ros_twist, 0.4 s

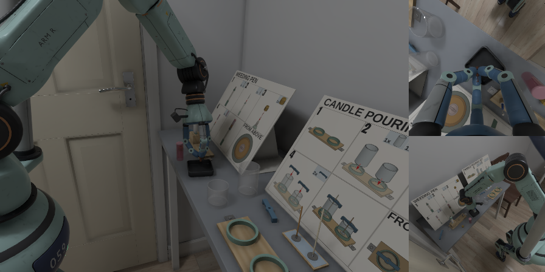R 381 253 887, 8 -33 -94, -26 90 -34, 1, tips 0 -8 146, 9 5 146, -7 4 146. Base. Camera 336 -452 1230, 7 92 -38, 100 -7 1

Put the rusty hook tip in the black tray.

twist: {linear: {x: 0.002, y: 0.001, z: -0.012}, angular: {x: 0.01, y: 0.00, z: 0.01}}
gripper: {position: 0.000}
thumb: {thumb_x: 0.000, thumb_y: 0.000, thumb_z: 0.000}
index: {index_x: 0.000, index_y: 0.000, index_z: 0.000}
middle: {middle_x: 0.000, middle_y: 0.000, middle_z: 0.000}
cmd_vel: {linear: {x: 0.000, y: 0.000}, angular: {z: 0.000}}
